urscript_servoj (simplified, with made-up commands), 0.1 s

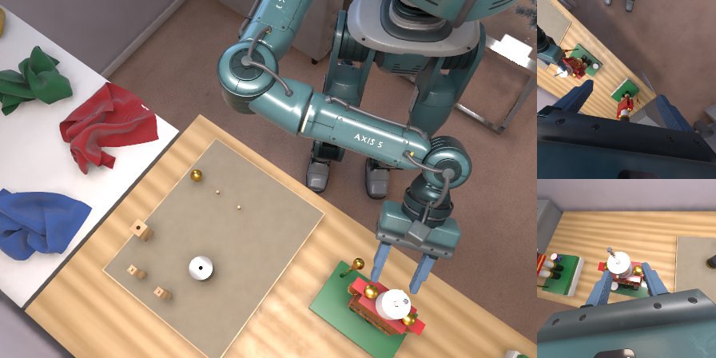R joints 84 23 -90 98 40 -85 -92, 584 -75 1067, 69 -13 -71, -18 -98 0, 52. L joints 138 24 -125 65 -47 99 -150, 513 206 1315, 0 0 -100, 0 100 0, 110. Torso joints 478. Base. Camera 686 -264 1767, -34 -4 -94, -11 99 0
right: servoj([1.4740, 0.4047, -1.5750, 1.7079, 0.6938, -1.4898, -1.6081])
right: rq_move(134)
left: servoj([2.4113, 0.4235, -2.1901, 1.1360, -0.8197, 1.7306, -2.6101])
left: rq_move(0)
set_torso([0.478])
set_base([0.000, 0.000, 0.0000])

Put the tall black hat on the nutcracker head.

right: servoj([1.4853, 0.5209, -1.5983, 1.8140, 0.6982, -1.4689, -1.6000])
right: rq_move(125)
